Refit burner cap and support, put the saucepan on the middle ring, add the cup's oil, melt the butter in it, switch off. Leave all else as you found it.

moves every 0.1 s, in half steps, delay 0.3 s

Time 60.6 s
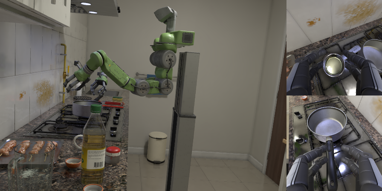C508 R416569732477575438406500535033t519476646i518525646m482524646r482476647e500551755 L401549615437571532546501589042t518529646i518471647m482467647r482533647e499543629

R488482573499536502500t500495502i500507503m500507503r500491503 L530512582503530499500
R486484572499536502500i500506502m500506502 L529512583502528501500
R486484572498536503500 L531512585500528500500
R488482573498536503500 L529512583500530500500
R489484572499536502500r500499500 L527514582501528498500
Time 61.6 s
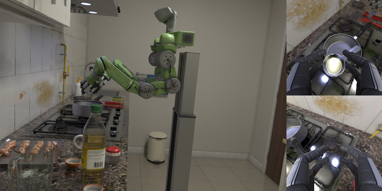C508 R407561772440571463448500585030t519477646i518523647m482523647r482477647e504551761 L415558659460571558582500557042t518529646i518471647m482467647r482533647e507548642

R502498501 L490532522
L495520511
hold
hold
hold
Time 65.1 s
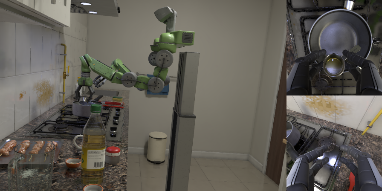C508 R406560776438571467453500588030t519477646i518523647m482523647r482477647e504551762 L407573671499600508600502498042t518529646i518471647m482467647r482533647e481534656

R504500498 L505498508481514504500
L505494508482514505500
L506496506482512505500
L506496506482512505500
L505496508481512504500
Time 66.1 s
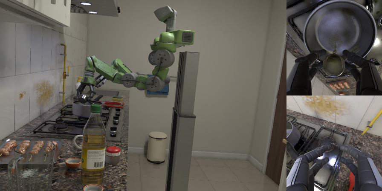C508 R406560776438571467453500588030t519477646i518523647m482523647r482477647e504550762 L407573676490595471595501470042t518529646i518471647m482467647r482533647e483536668

L506496506478512507500
L506494506477510509500
L506494506479510510500
L506494506479510510500
L507494504478510512500
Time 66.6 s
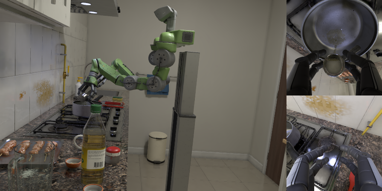C508 R406560776438571467453500588030t519477646i518523647m482523647r482477647e504550762 L407572677479587455591500459042t518529646i518471647m482467647r482533647e486542673

L507496504478510512500
L507494504478508512500
L506494506478508512500
L504496505480510513500
L505496503480510513500
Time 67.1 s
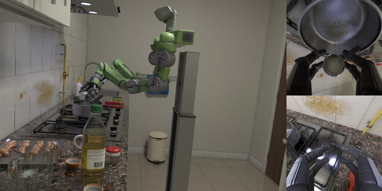C508 R406560776438571467453500588030t519477646i518523647m482523647r482477647e504550762 L408570679467575442587501451042t518529646i518471647m482467647r482533647e490547676

L508494503477508514500
L508494503475508517500
L507496504476508518500
L507496504477508516500
L506496502480508513500
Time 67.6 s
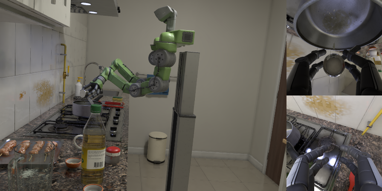C508 R406560776438571467453500588030t519477646i518523647m482523647r482477647e504550762 L408568680453554431583500444042t518529646i518471647m482467647r482533647e497554678

L504496501485506512500
L503498499491502506500
hold
hold
L504500498
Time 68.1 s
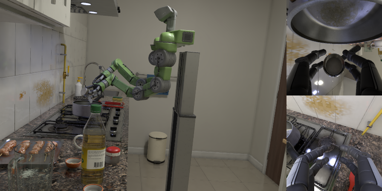C508 R406560776438571467453500588030t519477646i518523647m482523647r482477647e504550762 L409567681444538426579500439042t518529646i518471647m482467647r482533647e501557677

hold
hold
hold
hold
hold
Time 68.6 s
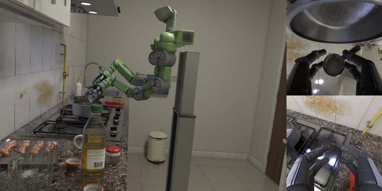C508 R406560776438571467453500588030t519477646i518523647m482523647r482477647e504550762 L409567681444537426579500439042t518529646i518471647m482467647r482533647e501558677

hold
hold
hold
hold
hold
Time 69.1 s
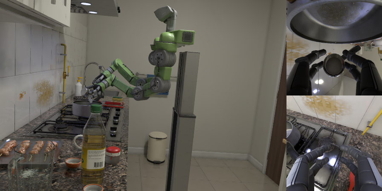C508 R406560776438571467453500588030t519477646i518523647m482523647r482477647e504550762 L409567681444537426580500439042t518529646i518471647m482467647r482533647e501558677

hold
hold
hold
hold
hold
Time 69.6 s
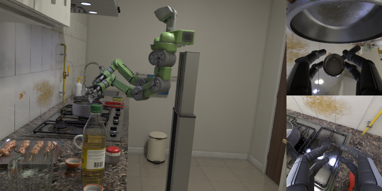C508 R406560776438571467453500588030t519477646i518523647m482523647r482477647e504550762 L409567681444537426580500439042t518529646i518471647m482467647r482533647e501558677

hold
hold
hold
hold
hold
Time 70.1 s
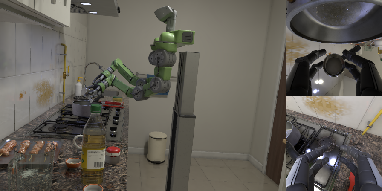C508 R406560776438571467453500588030t519477646i518523647m482523647r482477647e504550762 L409567681444537426580500439042t518529646i518471647m482467647r482533647e501558677

hold
hold
hold
hold
hold
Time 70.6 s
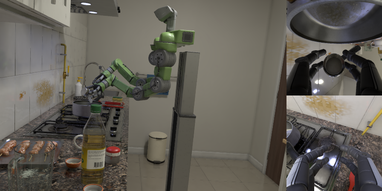C508 R406560776438571467453500588030t519477646i518523647m482523647r482477647e504550762 L409567681444537426580500439042t518529646i518471647m482467647r482533647e501558677

hold
hold
hold
L501500496508498495500
L499500494517494492500
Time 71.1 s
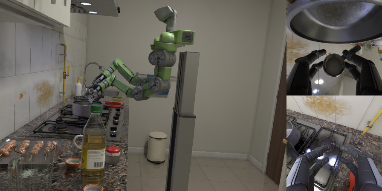C508 R406560776438571467453500588030t519477646i518523647m482523647r482477647e504550762 L409567681444537426580500439042t518529646i518471647m482467647r482533647e501558677

L498500492522490488500
L499504490527490484500
L497504491531488482500
L498502489533488483500
L498502489533488483500
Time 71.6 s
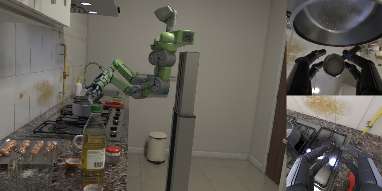C508 R406560776438571467453500588030t519477646i518523647m482523647r482477647e504550762 L408569680452553430583502444042t518529646i518471647m482467647r482533647e497554678

L498504489531488482500
L497502491531488482500
L495500490533486483500
L493500488533486486500
L493498488534484489500
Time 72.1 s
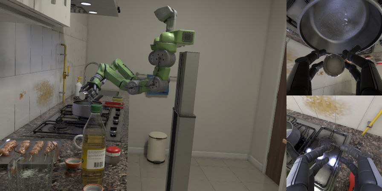C508 R406560776438571467453500588030t519477646i518523647m482523647r482477647e504550762 L407571678470578445589502455042t518529646i518471647m482467647r482533647e489546675

L493494488533482490500
L490490489532480492500
L488490490531480496500
L486486488530478498500
L486486488530478498500
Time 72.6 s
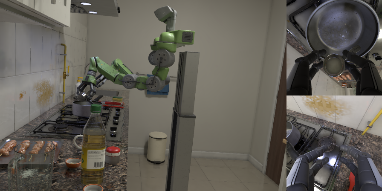C508 R406560776438571467453500588030t519477646i518523647m482523647r482477647e504550762 L405571677485593466595503469042t518529646i518471647m482467647r482533647e483538671

L486484488530476498500
L488484490530476498500
L488484490529476500500
L486486488529476500500
L487486487529476500500
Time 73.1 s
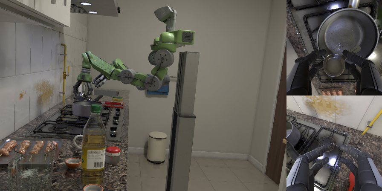C508 R406560776438571467453500588030t519477646i518523647m482523647r482477647e504550762 L401568675493599491599507492042t518529646i518471647m482467647r482533647e478530664

L486486488529476500500
L483488489529476502500
L479490489528474504500
L473492490526472505500
L468496491523472505500
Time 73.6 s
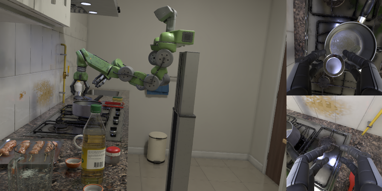C508 R406560776438571467453500588030t519477646i518523647m482523647r482477647e504550762 L397564673493598516599505516042t518529646i518471647m482467647r482533647e475525656

L463500490523472508500
L459502490521470511500
L455506492518468512500
L452508493516468513500
L452508493515468514500
